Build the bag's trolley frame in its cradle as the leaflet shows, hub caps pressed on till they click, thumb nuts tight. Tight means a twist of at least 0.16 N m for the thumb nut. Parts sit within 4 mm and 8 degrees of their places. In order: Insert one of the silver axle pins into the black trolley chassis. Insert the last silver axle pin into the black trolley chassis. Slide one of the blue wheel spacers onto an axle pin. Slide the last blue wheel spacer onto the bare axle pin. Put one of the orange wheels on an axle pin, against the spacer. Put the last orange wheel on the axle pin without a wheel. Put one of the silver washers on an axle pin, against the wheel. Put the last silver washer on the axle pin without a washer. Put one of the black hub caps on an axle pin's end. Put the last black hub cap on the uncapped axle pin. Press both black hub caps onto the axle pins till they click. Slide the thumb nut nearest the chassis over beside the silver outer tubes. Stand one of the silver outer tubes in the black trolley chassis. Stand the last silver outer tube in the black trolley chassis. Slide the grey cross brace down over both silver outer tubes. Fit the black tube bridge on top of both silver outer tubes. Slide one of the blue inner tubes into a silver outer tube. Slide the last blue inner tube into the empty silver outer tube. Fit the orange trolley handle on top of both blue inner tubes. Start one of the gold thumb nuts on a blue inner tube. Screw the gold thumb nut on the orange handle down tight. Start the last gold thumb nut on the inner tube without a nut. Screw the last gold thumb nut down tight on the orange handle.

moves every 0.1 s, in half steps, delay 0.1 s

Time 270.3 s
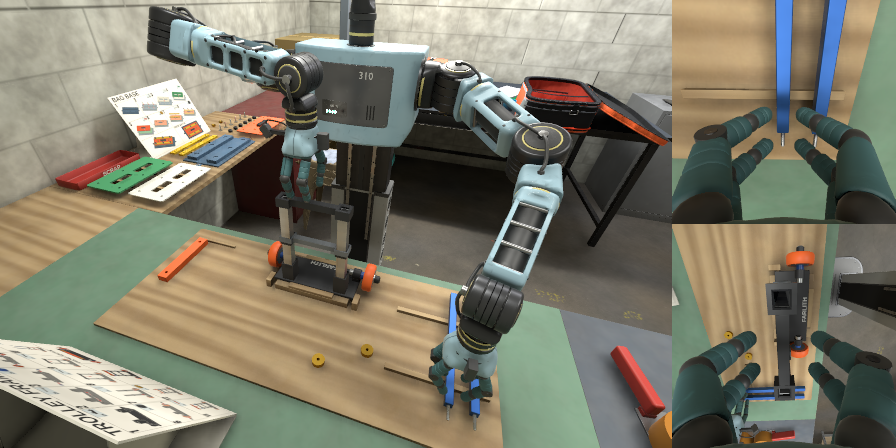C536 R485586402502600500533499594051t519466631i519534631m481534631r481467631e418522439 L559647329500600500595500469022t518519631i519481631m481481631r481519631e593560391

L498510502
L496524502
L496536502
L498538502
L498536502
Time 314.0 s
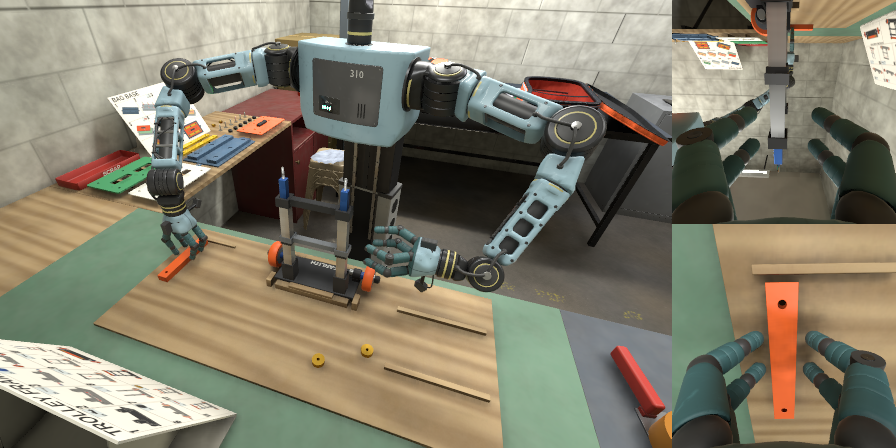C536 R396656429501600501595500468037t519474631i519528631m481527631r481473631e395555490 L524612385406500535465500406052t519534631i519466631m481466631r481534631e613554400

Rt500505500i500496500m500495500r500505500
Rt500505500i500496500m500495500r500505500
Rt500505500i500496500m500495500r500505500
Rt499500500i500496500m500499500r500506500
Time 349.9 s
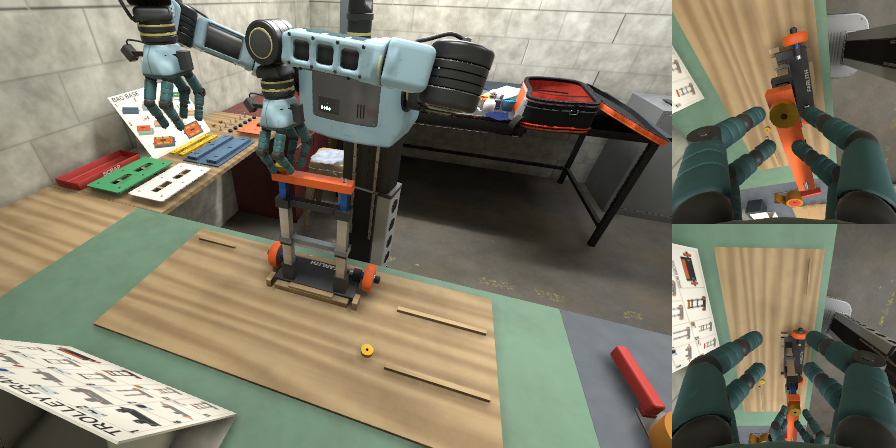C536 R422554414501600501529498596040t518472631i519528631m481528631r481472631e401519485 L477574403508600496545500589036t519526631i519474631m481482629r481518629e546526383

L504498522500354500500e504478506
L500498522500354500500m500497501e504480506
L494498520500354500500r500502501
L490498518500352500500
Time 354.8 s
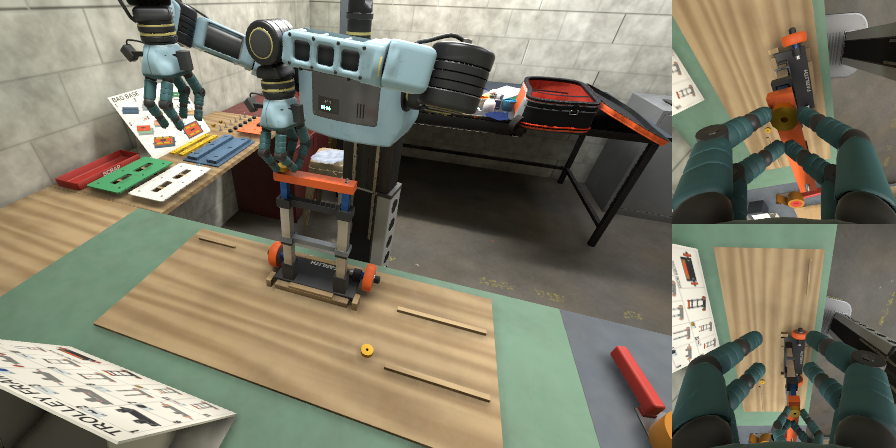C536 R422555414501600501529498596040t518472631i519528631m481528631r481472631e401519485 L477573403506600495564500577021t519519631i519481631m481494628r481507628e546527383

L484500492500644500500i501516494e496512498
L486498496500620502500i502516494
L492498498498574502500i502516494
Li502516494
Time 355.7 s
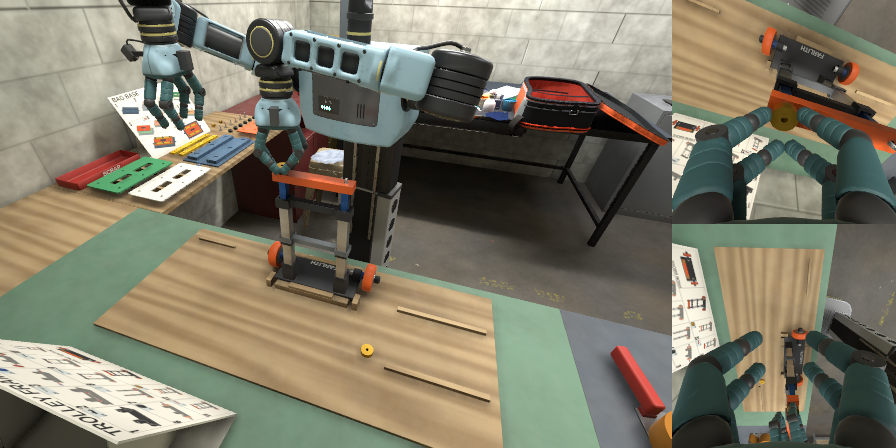C536 R422554414501600501529498596040t518472631i519528631m481528631r481472631e401519485 L473573401500600492600500501022t518519631i519481631m481493628r481509628e546529382

L506500502500474500500t500501500i500499500m500501500
L510498502500438500500t500503500i500497500m500498500r500501500
L516498504500400500500t500505500i500495500m500495500r500504500
L518498508500372500500t500507500i500493500m500486502r500513502
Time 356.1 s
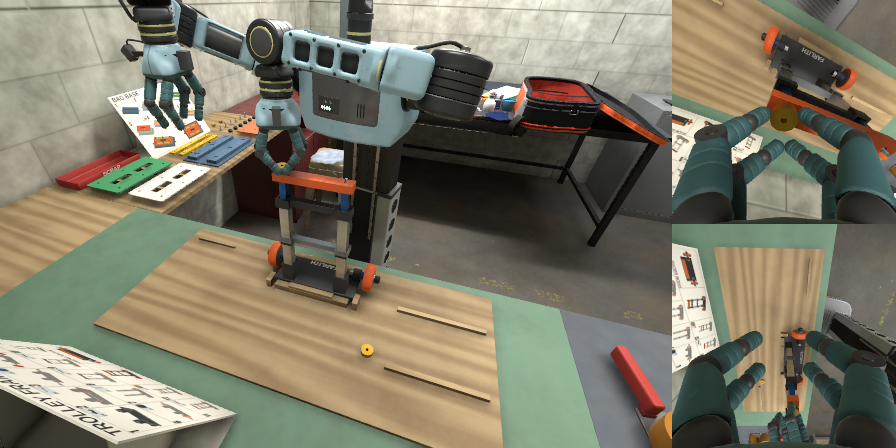C536 R422554414501600501529498596040t518472631i519528631m481528631r481472631e401519485 L474574401501600492599500516026t518521631i519479632m481492628r481509629e546529382

L516498512500360500500t500503500i500496500m500486502r500514502e500484504
L514498516500358500500m500488502e498480506
L510500518500358500500m500493501r500507501
L508500518500358500500
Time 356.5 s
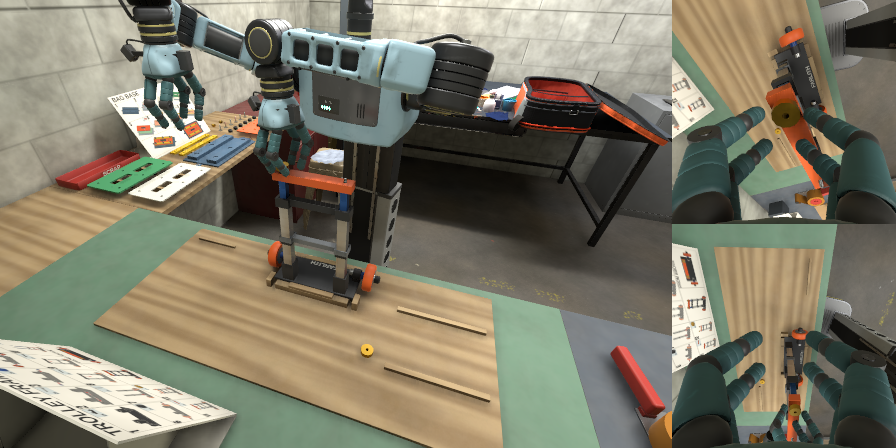C536 R422554414501600501529498596040t518472631i519528631m481528631r481472631e401519485 L477573403507600495559500581036t518526631i519474632m481479630r481522630e546526383

L506500518500356500500m500498500
L502498518500356500500
L498498518500356500500e504480506
L494498518500358500500e504480506
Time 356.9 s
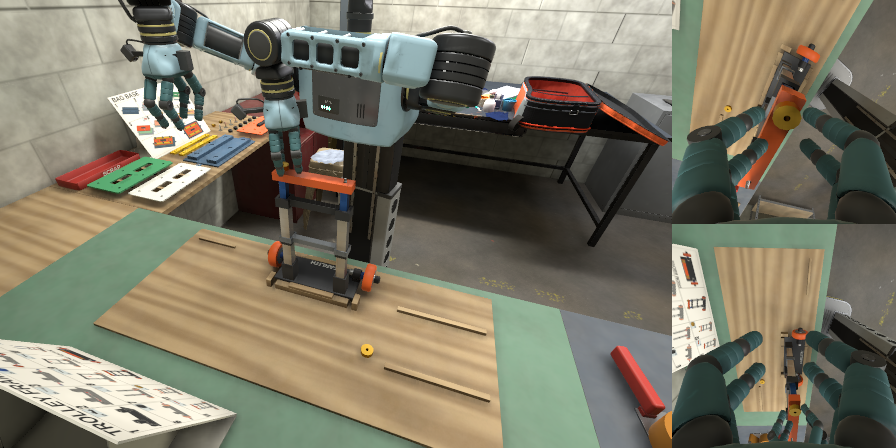C536 R422555414501600501529498596040t518472631i519528631m481528631r481472631e401519485 L477574406508600502479500598036t518526631i519474632m481475631r481525631e546524384

L492498516500358500500e506476508
L488498514500358500500e506476508
L486498510500358500500
L484498506500358500500
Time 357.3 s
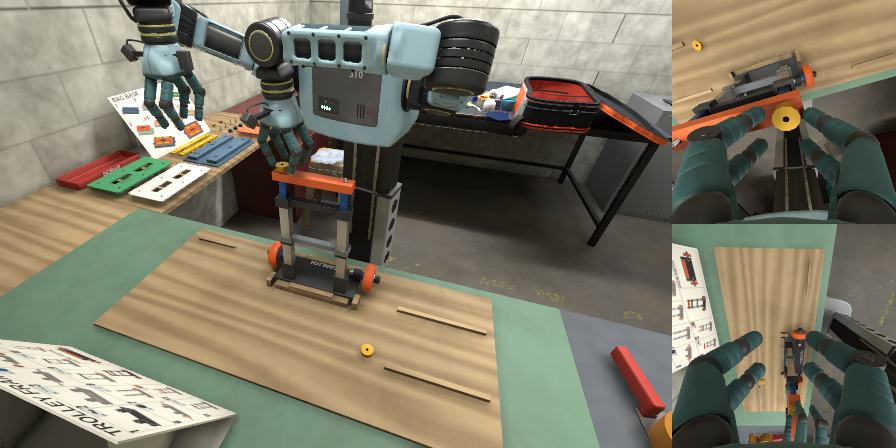C536 R422555414501600501529498596040t518472631i519528631m481528631r481472631e401519485 L475573408504600507413500550036t518526631i519474632m481475631r481525631e547520385

L484498502500358500500
L482498498500358500500
L484498494500358500500e502466516
L486498490500356502500
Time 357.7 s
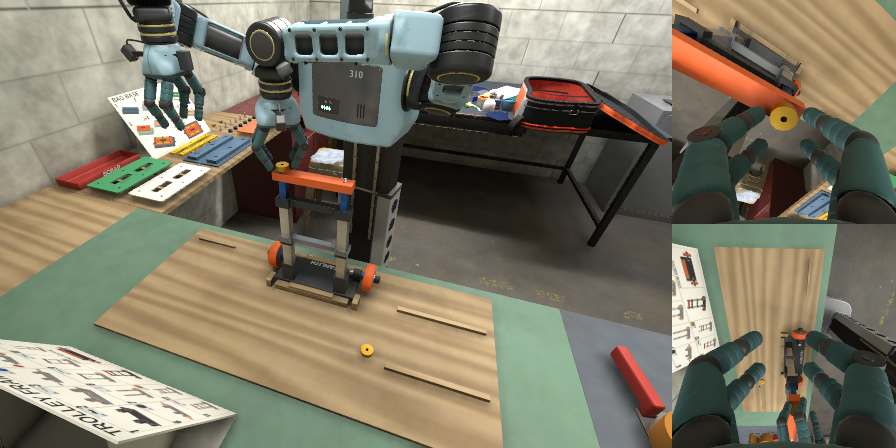C536 R422554414501600501529498596040t518472631i519528631m481528631r481472631e401519485 L472573409498600508405500469036t518526631i519474632m481475631r481525631e548516387

L488498488500356502500
L492498484500358500500
L496498482500358500500
L502498480500358500500
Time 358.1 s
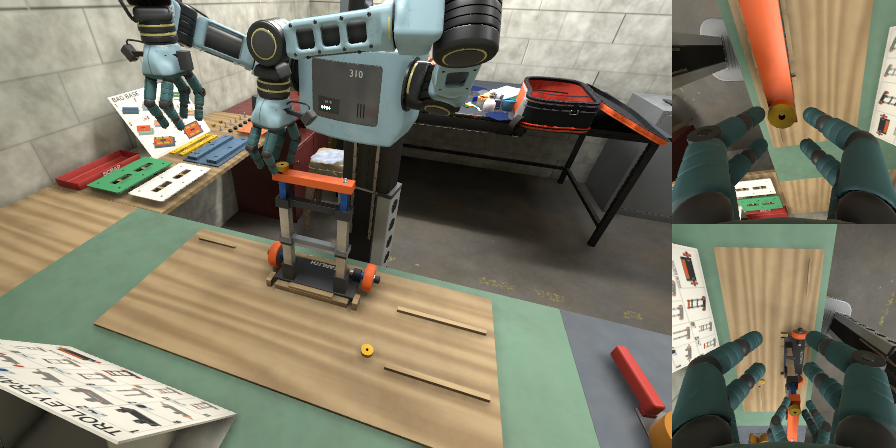C536 R422554414501600501529498596040t518472631i519528631m481528631r481472631e401518485 L469573407492600504460500408036t518526631i519474632m481475631r481525631e548509390

L504498482500364500500e496460530
L506498488500404500500
hold
L504498500500484500500
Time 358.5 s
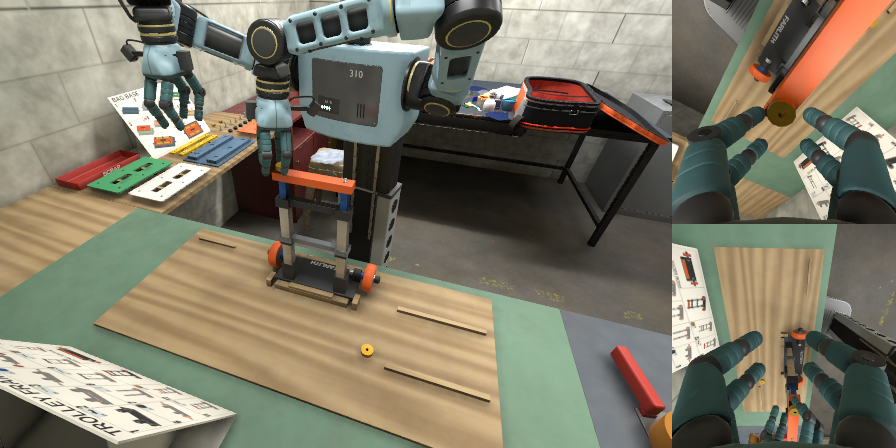C536 R422555414501600501529498596040t518472631i519528631m481528631r481472631e401518485 L469573403492600497536500407036t518526631i519474632m481475631r481525631e548503394

hold
hold
L502500500
L502500502t500495500i500506499m500504500r500495500
L502502504
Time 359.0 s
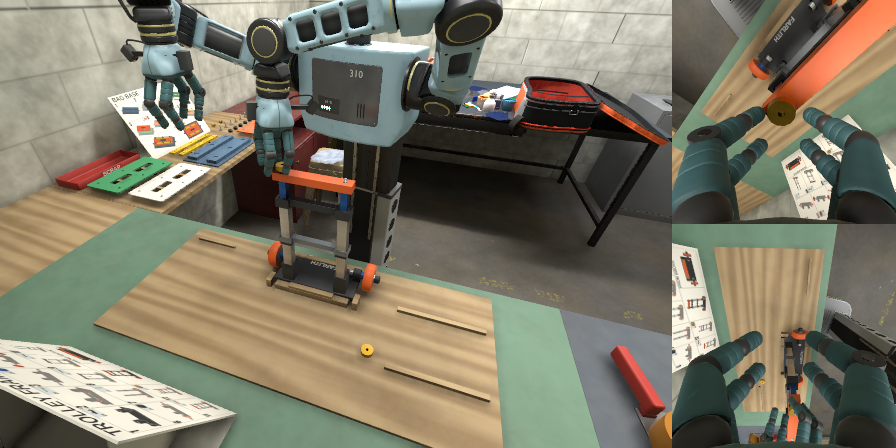C536 R422555414501600501529498596040t518472631i519528631m481528631r481472631e401518485 L469573403492600497542500409036t518526631i519474632m481475631r481525631e548502395

L502502506t500495500i500506499m500504500r500495500
Lt500495500i500505500m500504500r500495500
L502502506500526500500t500495500i500501500m500504500r500495500
L502500512500572500500t501500500i500499500m500504500
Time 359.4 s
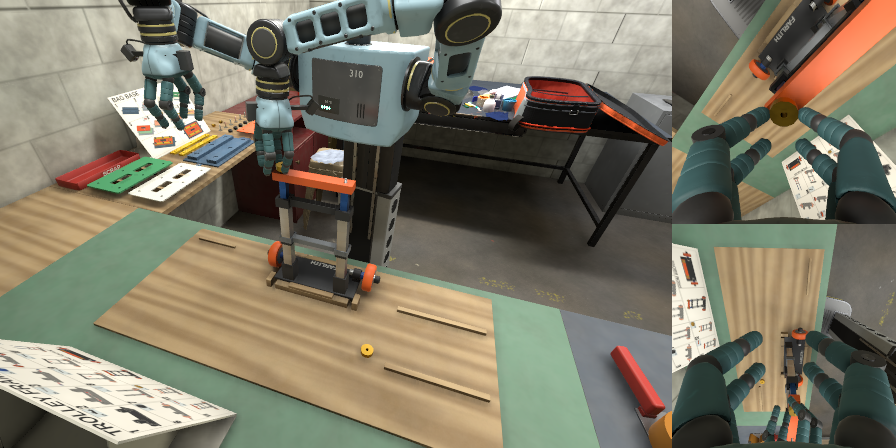C536 R422554414501600501529498596040t518472631i519528631m481528631r481472631e401518485 L469574403492600497542500409025t518520631i519479631m481479631r481519631e548502395

L502500518500616500500t500498499i500504499m500501500r500498499
L504500522500640502500t500495498i500511497m500506498r500494498
L506500522500648502500t500490497i500516495m500511496r500489496
L510500522500650502500t500490496i500516494m500512495r500488495
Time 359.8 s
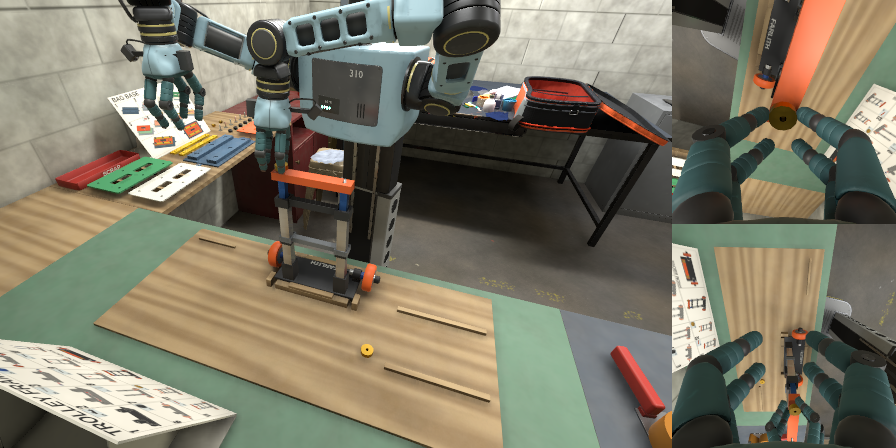C536 R422554414501600501529498596040t518472631i519528631m481528631r481472631e401519485 L469574406492600502478500402023t519519631i519480631m481485630r481514630e548509390

L514500520500650500500t500489497i500516495e496538480
L518500516500650500500m500504499e496534484
L522500512500650500500r500497499e496534484
L524500508500650500500i500516494e496534484
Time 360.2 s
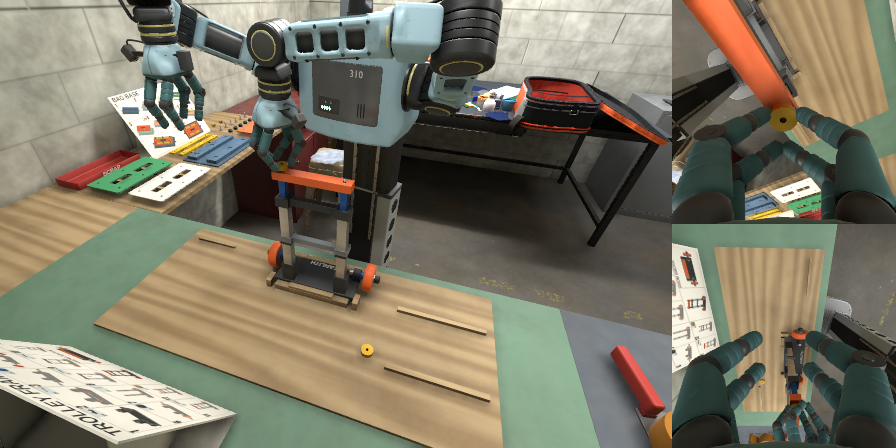C536 R422555414501600501529498596040t518472631i519528631m481528631r481472631e401519485 L471574409496600507416500445021t519518631i519481631m481492627r481506627e548514388

L524500504500650500500e496532486
L524500498500650500500e496530488
L524500494500650500500e496528490
L522500490500650500500e496528490
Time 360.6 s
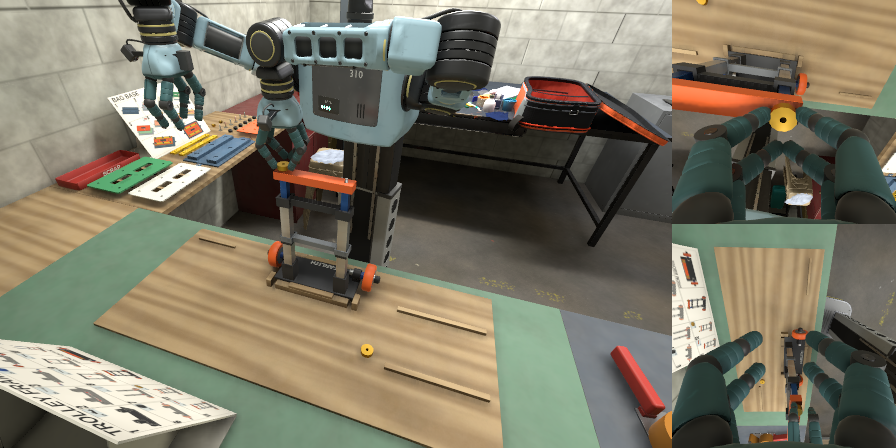C536 R422555414501600501529498596040t518472631i519528631m481528631r481472631e401519485 L475574410503600508405500530021t519518631i519481631m481492627r481506627e547519385

L518500486500650500500e496524492
L514500482500650500500e496520494
L510500480500650500500
L504500478500650500500
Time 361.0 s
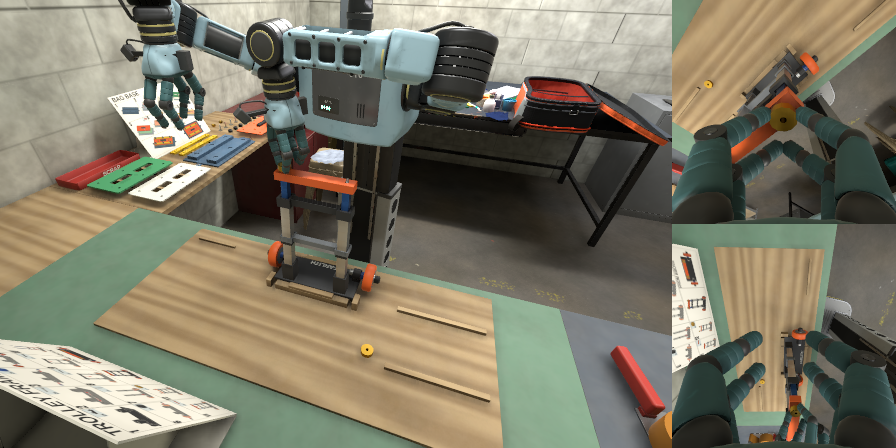C536 R422554414501600501529498596040t518472631i519528631m481528631r481472631e401519485 L478574407508600503463500593021t519518631i519481631m481492627r481506627e547523384

L500500478500648500500i501515495m500502499r500498499
L496500480500648500500
L492500482500650500500
L488500486498650500500e496512498
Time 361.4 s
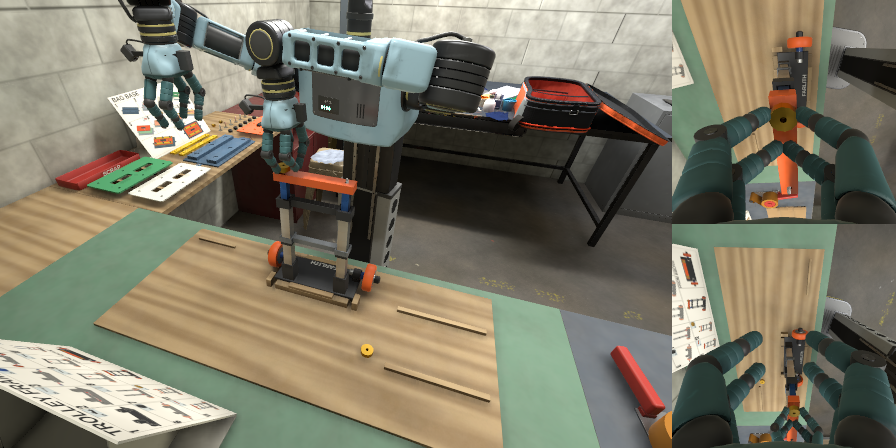C536 R422554414501600501529498596040t518472631i519528631m481528631r481472631e401519485 L477574403507600497547500588021t519518631i519481631m481492627r481506627e546527383

L488500490498624500500
L494500496500576500500
L498500498500534500500t499491497i501515495
Li501515495
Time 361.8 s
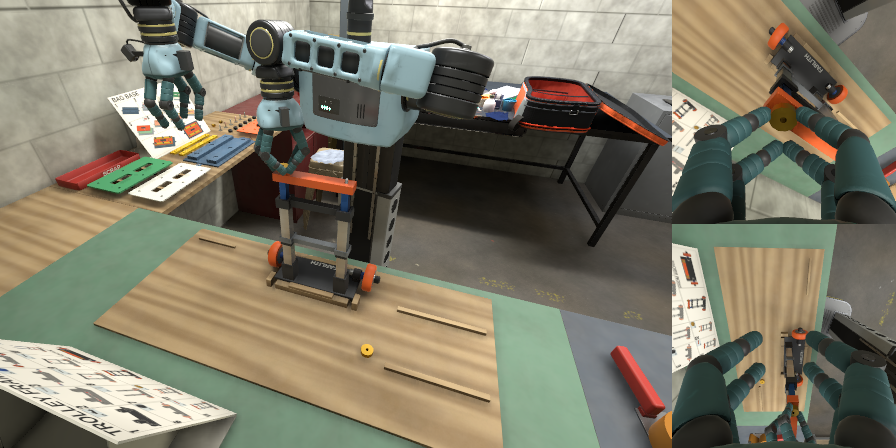C536 R422554414501600501529498596040t518472631i519528631m481528631r481472631e401519485 L475574401503600492594500533021t519518631i519481631m481492627r481506627e546529383

Lt500493498i501511497m500497501r500502501
Lt500496499i502507498m500494502r500505502
L502500502500498500500t500497499i501506498m500496501r500504501
L504500502500490500500t500499500i500502500m500501500r500499500
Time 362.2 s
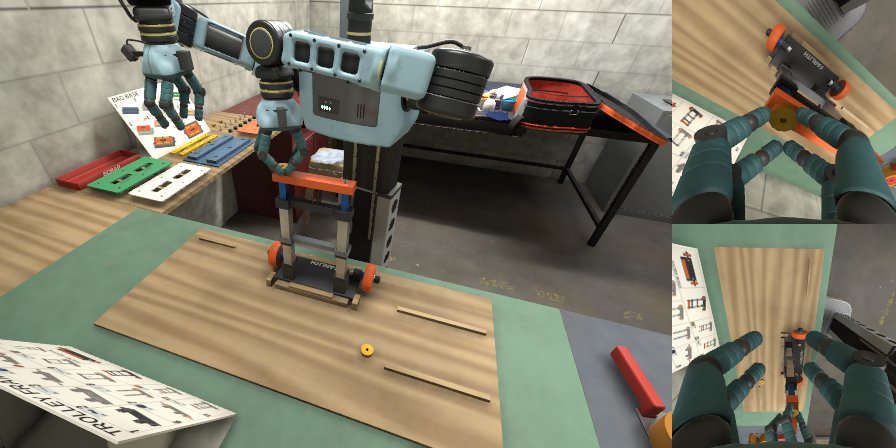C536 R422554414501600501529498596040t518472631i519528631m481528631r481472631e401519485 L475574401502600492596500529022t519518631i519480631m481490628r481508628e546529382

L506500502500474500500t500501500i500499500m500503499r500498499
L510500504500438500500t500502500i500497500m500500499r500500499
L512500508500400500500t500504500i500495500m500497500r500504500
L514498512500374500500t500507500i500492500m500489502r500513502
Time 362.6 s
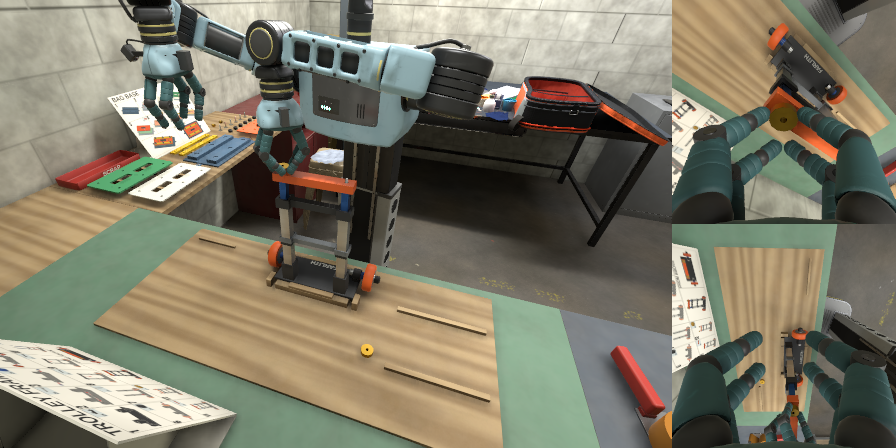C536 R422555414501600501529498596040t518472631i519528631m481528631r481472631e401519485 L475574401504600493591500542026t519520632i519479631m481490628r481508628e546528383

L514498516500362500500t500505500i500496500m500488503r500514503
L510498518500360500500t500502499i500499499m500489502r500512502e500484504
L508500520500360500500i500501500r500507502e502478506
L504498520500360500500i500501500m500496501r500504501
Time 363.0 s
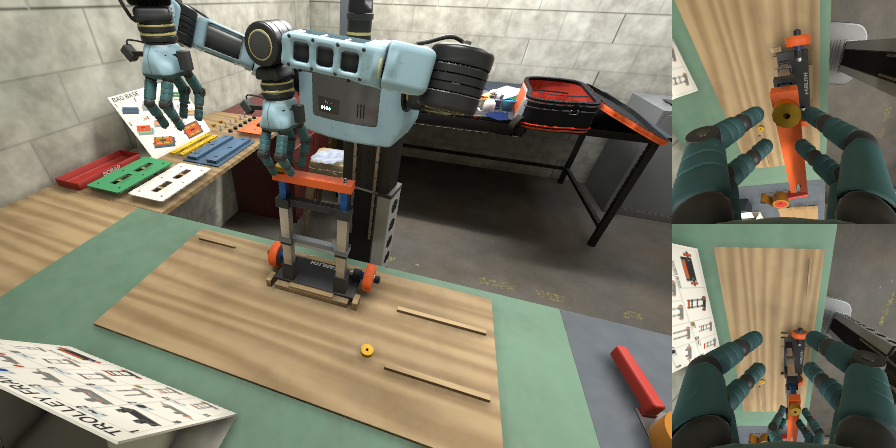C536 R422554414501600501529498596040t518472631i519528631m481528631r481472631e401519485 L477574403508600498536500593037t519526631i519473631m481479630r481521630e546527383

L500498520500360500500
L496498518500360500500
L494498516500360500500m500499500r500501500
L490498514500360500500
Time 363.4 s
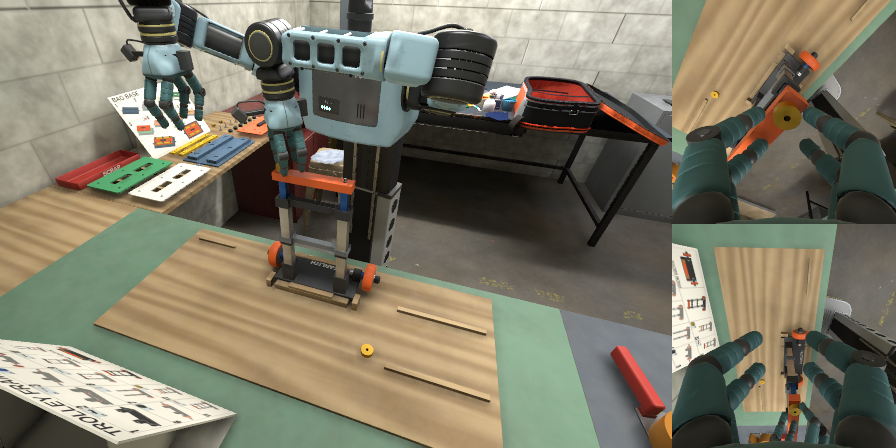C536 R422554414501600501529498596040t518472631i519528631m481528631r481472631e401519485 L477574407507600504456500590035t519526631i519474631m481475631r481525631e547523384

L488498512500360500500e504476508
L486498510500360500500e504472510
L484498506500360500500
L484498502500360500500
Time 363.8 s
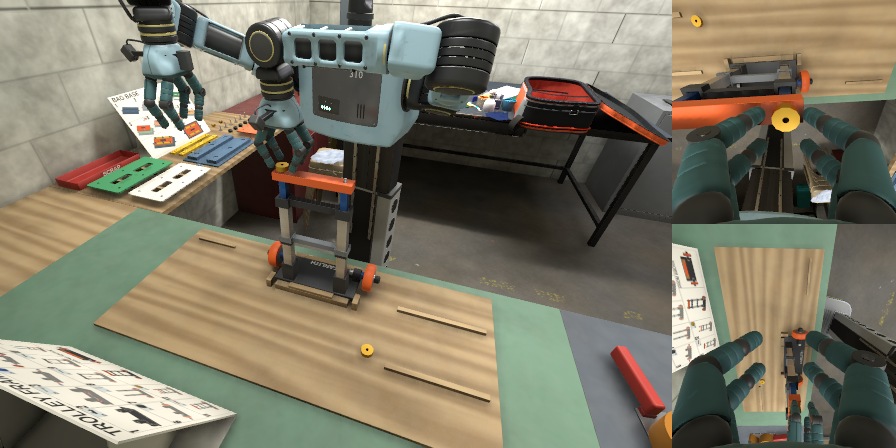C536 R422554414501600501529498596040t518472631i519528631m481528631r481472631e401519485 L475574409502600508404500528035t519526631i519474631m481475631r481525631e548519385

L484498498500360500500
L484498494500360500500
L486498490500360500500e500466518
L490498486500360500500e502462520
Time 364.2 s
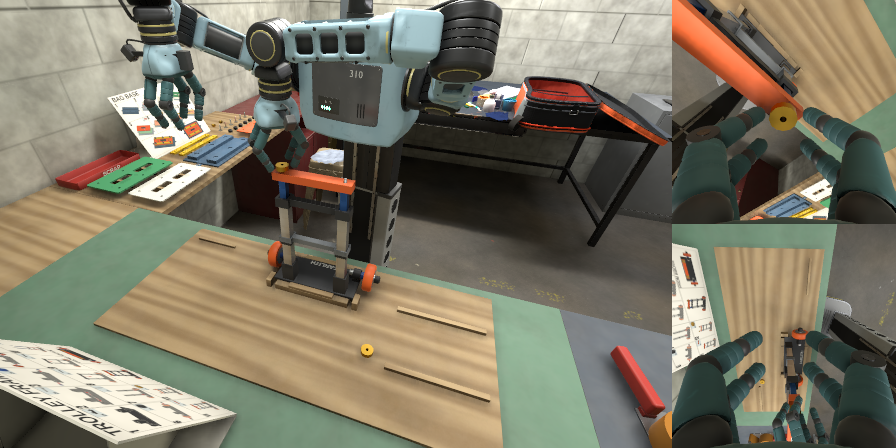C536 R422554414501600501529498596040t518472631i519528631m481528631r481472631e401519485 L471574408496600507414500448035t519526631i519474631m481475631r481525631e548515387

L492498484500360500500
L496498482500360502500
L500498482500368502500
L504498486500406500500
